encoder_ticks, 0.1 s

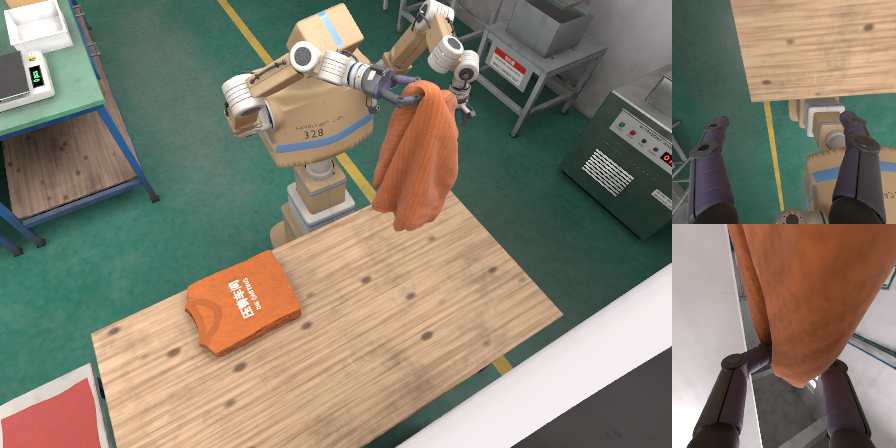R joints 144 10 -88 69 -43 -14 43, 530 16 1605, 86 50 8, -50 87 0, 3, tips 0 -6 145, 0 14 148. L joints 159 13 -146 82 -80 67 -140, 374 289 1262, 0 0 -100, 0 -100 0, 126, tips 0 75 146, 0 -74 147. Torso joints 541. Base. Camera 1070 -492 2178, -49 26 -83, 46 89 1
3687,2159,1043,2828,1560,1884,2539,3,0,-6,145,0,14,148,3858,2197,387,2983,1133,2813,450,126,0,75,146,0,-74,147,541,0,0,2048

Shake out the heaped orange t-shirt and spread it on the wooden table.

3733,2091,1022,2647,1560,1996,2495,0,0,26,123,0,-36,110,3857,2194,384,2980,1133,2816,447,126,0,75,146,0,-74,147,541,0,0,2048
